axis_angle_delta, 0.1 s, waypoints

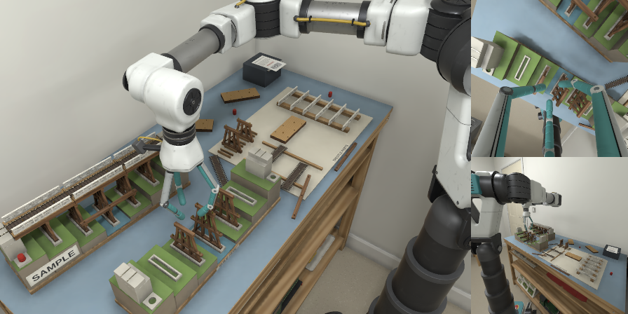R 551 -100 164, 1 1 -100, -67 -74 -1, 36, tips 0 -15 200, 25 14 200, -25 14 199. Base. Camera 500 481 817, -7 -75 -66, -100 9 0

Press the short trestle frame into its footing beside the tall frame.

position: -2.8 -8.5 0.3; rotation: -0.46 0.69 0.56 0.9; gripper: 3.6; thumb: 0.0 0.0 0.0; index: 0.1 0.1 -0.1; middle: -0.1 0.1 -0.1
base: 0.0 0.0 0.1
